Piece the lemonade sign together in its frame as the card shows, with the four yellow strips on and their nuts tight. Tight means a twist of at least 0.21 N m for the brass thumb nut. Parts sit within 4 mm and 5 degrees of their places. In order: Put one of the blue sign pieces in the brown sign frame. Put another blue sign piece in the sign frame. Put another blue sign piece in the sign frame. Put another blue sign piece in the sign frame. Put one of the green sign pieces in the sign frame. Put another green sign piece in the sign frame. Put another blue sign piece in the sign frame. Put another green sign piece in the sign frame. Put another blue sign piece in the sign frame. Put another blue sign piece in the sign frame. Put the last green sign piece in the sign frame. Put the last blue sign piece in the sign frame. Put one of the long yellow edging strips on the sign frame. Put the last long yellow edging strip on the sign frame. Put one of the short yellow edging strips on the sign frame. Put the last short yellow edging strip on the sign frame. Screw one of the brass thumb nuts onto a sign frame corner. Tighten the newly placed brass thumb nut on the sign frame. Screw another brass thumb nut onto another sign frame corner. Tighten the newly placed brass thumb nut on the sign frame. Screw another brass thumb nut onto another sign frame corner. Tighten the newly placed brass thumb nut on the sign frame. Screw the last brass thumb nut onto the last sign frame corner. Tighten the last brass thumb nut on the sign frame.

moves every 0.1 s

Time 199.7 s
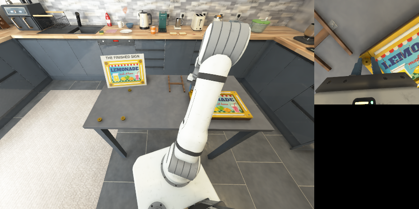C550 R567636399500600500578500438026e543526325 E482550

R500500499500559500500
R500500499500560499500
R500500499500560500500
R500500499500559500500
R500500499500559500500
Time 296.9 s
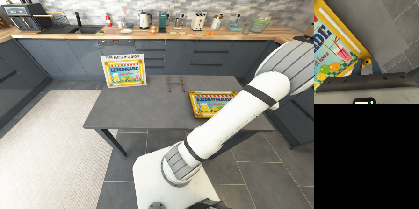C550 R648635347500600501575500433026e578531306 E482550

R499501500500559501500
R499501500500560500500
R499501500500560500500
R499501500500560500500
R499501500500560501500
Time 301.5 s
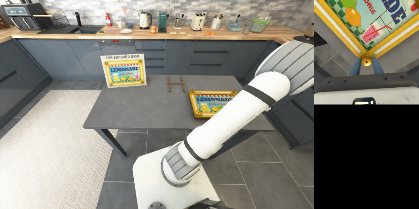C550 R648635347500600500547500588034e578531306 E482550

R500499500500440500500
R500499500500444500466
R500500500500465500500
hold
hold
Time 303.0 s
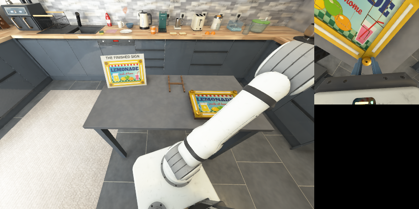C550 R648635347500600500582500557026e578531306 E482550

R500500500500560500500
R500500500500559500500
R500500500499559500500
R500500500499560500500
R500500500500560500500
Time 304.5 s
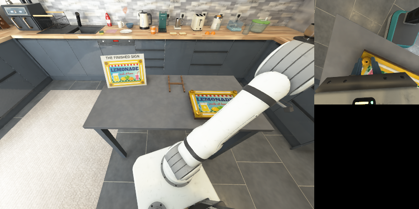C550 R648635347500600500413500450026e578531306 E482550

R500500500500559500500
R500500500500559500500
R500500500500559500500
R500500500500556500500
R500500500500535500500
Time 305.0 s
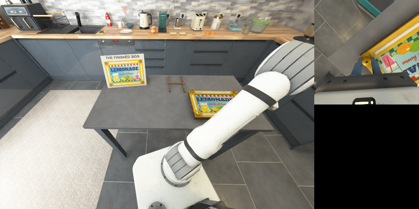C550 R648635347500600500421500562026e578531306 E482550

R500500500500513500500
hold
hold
R500500500500500500515
R500500500500500500508
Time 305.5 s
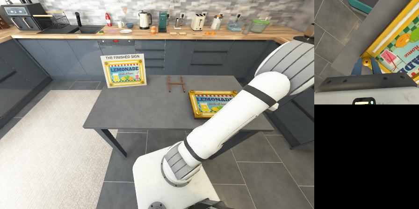C550 R648635347500600500429500571027e578531306 E482550

hold
hold
hold
hold
R500499500500496500500
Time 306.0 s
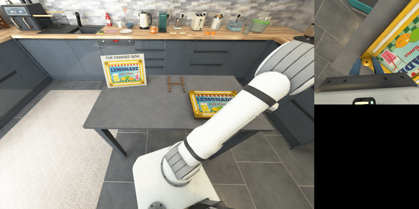C550 R648635347500600500429500570034e578531306 E482550

R500499500500475500500
R500500500500453500500
R500500500500443500500
R500500500500441500500
R500500500500440500500
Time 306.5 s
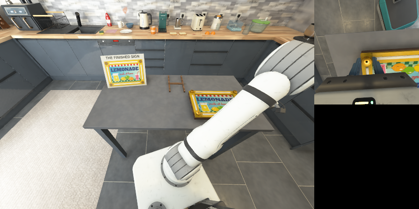C550 R648635347500600500401500487034e578531306 E482550

R500500500500440500500
R500500500500441500500
R500500500500441500500
R500499500500441500500
R500499500500441500500
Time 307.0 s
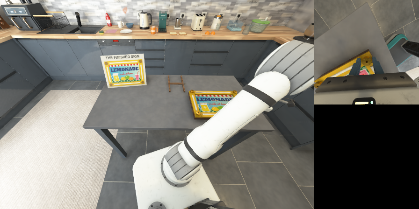C550 R648635347500600501467501406034e578531306 E482550

R500500500500441500500
R500500500500440500500
R500500500500440500500
R500500500500441500500
R500500500500441500500
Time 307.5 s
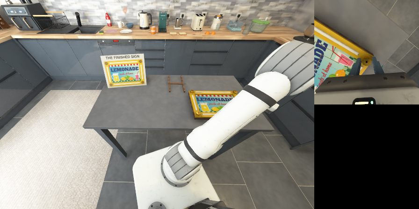C550 R648635347500600501570501428034e578531306 E482550

R500500500500441500500
R500500500500441500500
R500500500500440500500
R500500500500440500500
R499500500500441500500
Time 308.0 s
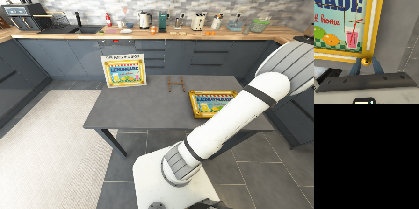C550 R648635347499600500595501531034e578532306 E482550

R499500500500441500500
R500500499500441500500
R500500500500441499500
R500500500500441500500
R500499500500440500500
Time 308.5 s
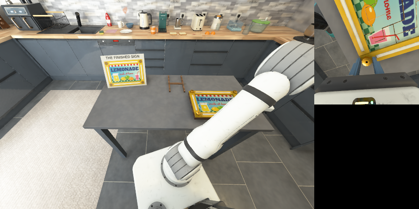C550 R648635347500600499516501599034e578531306 E482550

R501499500501444500466
R500500500501465500500
R500500500500488500500
hold
hold
hold
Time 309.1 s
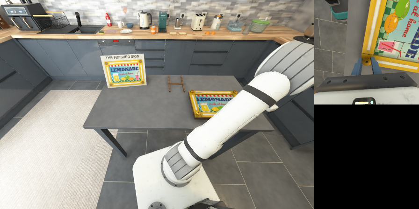C550 R648635347500600500474500596026e578531306 E482550

R500500500500504500500
R500500500500524500500
R500500500500547500500
R500500500500557500500
R500500500500559500500
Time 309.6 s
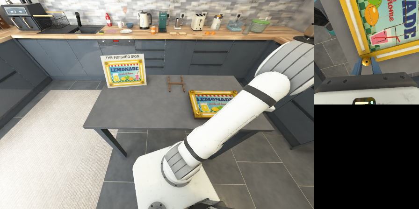C550 R648635347500600500530500595026e578531306 E482550

R500500500500560500500
R500500500500560500500
R500500500499559500500
R500500500499559500500
R500500500500559500500
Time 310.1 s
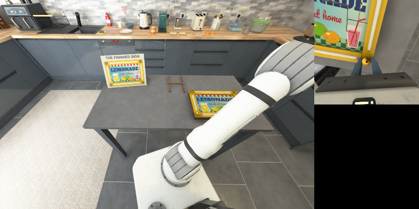C550 R648635347500600500599500516026e578531306 E482550

R500500500500559500500
R500500500500560500500
R500500500500560500500
R500500500500559500500
R500500500500559500500
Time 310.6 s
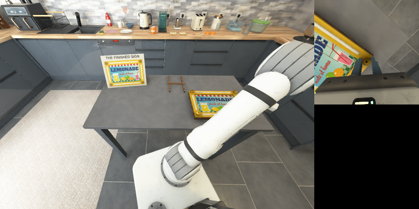C550 R648636347500600500558500419026e578531306 E482550

R500500500500560500500
R500500500500560500500
R500500500500559500500
R500500500500559500500
R500500500500559500500
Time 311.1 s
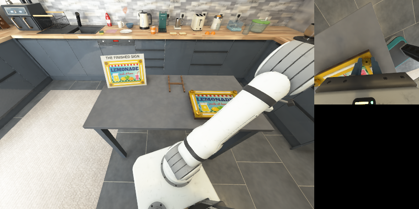C550 R648636347500600500453500412026e578531306 E482550

R500500500500559500500
R500500500500560500500
R500500500500560500500
R500500500500559500500
R500500500500559500500
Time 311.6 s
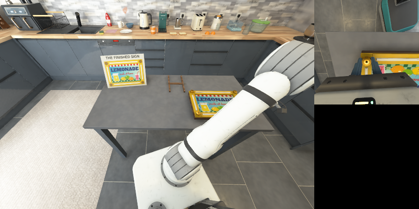C550 R648636347500600500400500502026e578531306 E482550

R500500500500560500500
R500500500500556500500
R500500500500535500500
hold
hold
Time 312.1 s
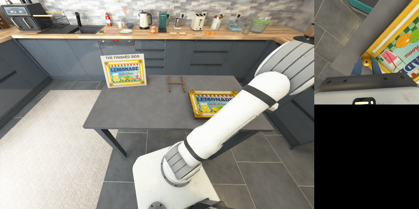C550 R648636347500600500429500570026e578531306 E482550

hold
R500500500500500500514
R500500500500500500508
hold
hold
R500499500500487500500
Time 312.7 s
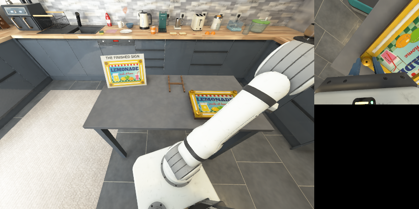C550 R648636347500600500429500570034e578531306 E482550

R500499500500463500500
R500500500500447500500
R500500500500442500500
R500500500500441500500
R500500500500440500500
